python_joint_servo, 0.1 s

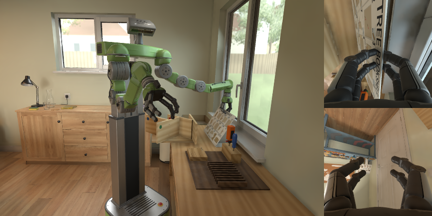R joints 17 -12 82 66 37 -104 -61, 627 -345 1193, 75 -15 -64, 20 98 0, 62, tips 19 -39 146, 18 39 147, -18 39 147, -18 -39 147. L joints 64 62 2 34 42 -122 -157, 348 759 982, -1 -1 -100, 70 72 -1, 0, tips 18 6 145, 18 -9 145, -18 -10 146, -18 6 146. Torso joints 761. Base. Camera 1099 -849 1362, -68 70 -20, 71 70 1
right.servo_j([0.302, -0.208, 1.430, 1.157, 0.649, -1.818, -1.067])
right.gripper.move(0.062)
right.move_thumb(0.019, -0.039, 0.146)
right.move_index(0.018, 0.039, 0.147)
right.move_middle(-0.018, 0.039, 0.147)
right.move_ring(-0.018, -0.039, 0.147)
left.servo_j([1.125, 1.086, 0.031, 0.594, 0.728, -2.132, -2.733])
left.gripper.move(0.000)
left.move_thumb(0.018, 0.006, 0.145)
left.move_index(0.018, -0.009, 0.145)
left.move_middle(-0.018, -0.010, 0.146)
left.move_ring(-0.018, 0.006, 0.146)
torso.move(0.761)
base.move(0.000, 0.000, 0.000)

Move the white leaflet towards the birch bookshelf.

left.servo_j([1.130, 1.009, 0.096, 0.662, 0.775, -2.201, -2.694])
left.move_thumb(0.018, -0.013, 0.134)
left.move_index(0.018, 0.019, 0.129)
left.move_middle(-0.018, 0.019, 0.129)
left.move_ring(-0.018, -0.023, 0.127)
